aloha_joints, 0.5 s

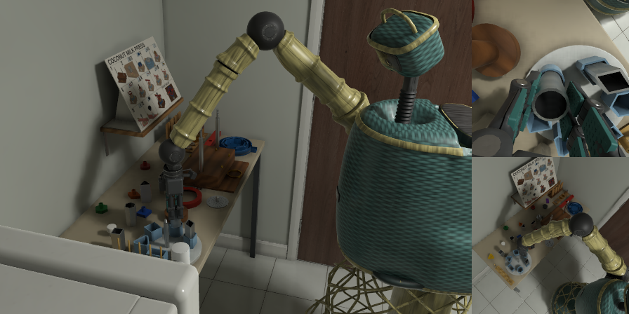R joints 135 -4 16 101 -14 -35 6, 738 -49 112, 0 0 -100, -34 94 0, 36. Torso joints 582. Camera 427 1236 1005, 7 -89 -46, -100 -9 2
[2.363, -0.070, 0.276, 1.770, -0.250, -0.617, 0.102, 0.32, 0.582]

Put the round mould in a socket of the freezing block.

[2.328, -0.081, 0.266, 1.766, -0.253, -0.581, 0.105, 0.25, 0.582]
